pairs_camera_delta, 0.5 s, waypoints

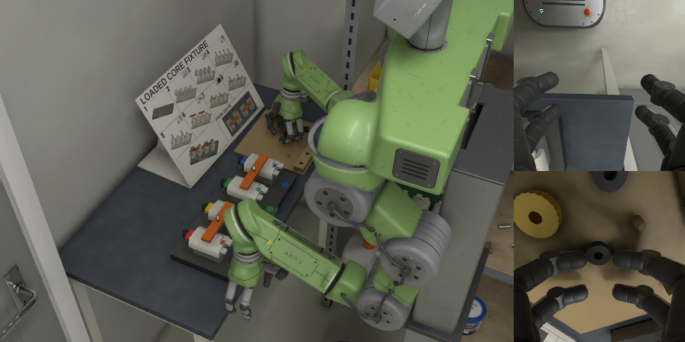R 77 -103 2023, -13 77 62, 54 58 -61, 21, tips 19 -18 131, 18 19 130, -18 20 130, -18 -19 130. L -16 281 1499, 2 72 70, -45 63 -63, 80, tips 19 48 146, 18 -48 146, -18 -48 146, -18 48 147. Base. Camera 1355, -2 -71 -70

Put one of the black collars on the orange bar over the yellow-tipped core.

R: position x=+0 y=+5 z=+5 rotation rx=+0.1 ry=+0.0 rz=+0.1 grip=+2 thumb thumb_x=+0 thumb_y=-3 thumb_z=+0 index index_x=+0 index_y=-1 index_z=+0 middle middle_x=+0 middle_y=-10 middle_z=+0 ring ring_x=+0 ring_y=+9 ring_z=+0 | L: position x=+0 y=+0 z=+0 grip=+1 thumb thumb_x=+0 thumb_y=+0 thumb_z=+0 index index_x=+0 index_y=-1 index_z=+0 middle middle_x=+0 middle_y=-1 middle_z=+0 ring ring_x=+0 ring_y=+0 ring_z=+0 | base forward=+0 left=+0 turn_left=+0.0
